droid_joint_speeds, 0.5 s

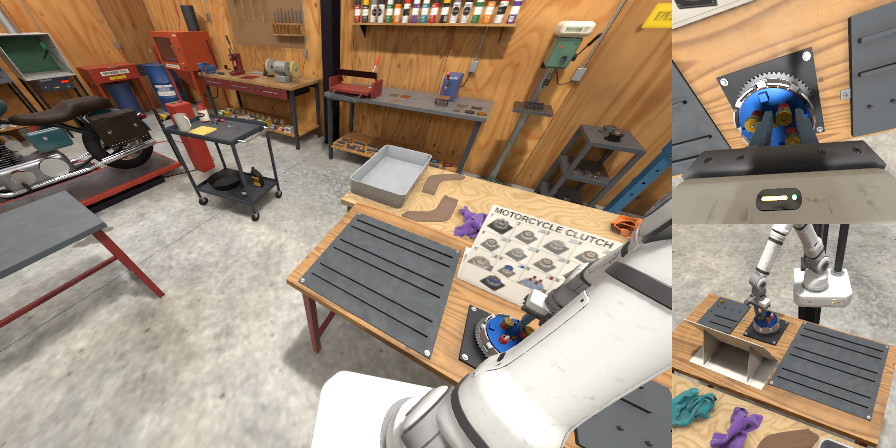R joints 48 23 123 0 34 166, 348 -317 957, -1 0 -100, -55 -83 0, 32. Torso joints 546. Base. Camera 6 164 1584, 73 12 -68, 17 -99 0

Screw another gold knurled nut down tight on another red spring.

[0.00, 0.00, 0.00, 0.00, -0.01, -1.89, 0.71, 0.000, 0.000, 0.000, 0.000]
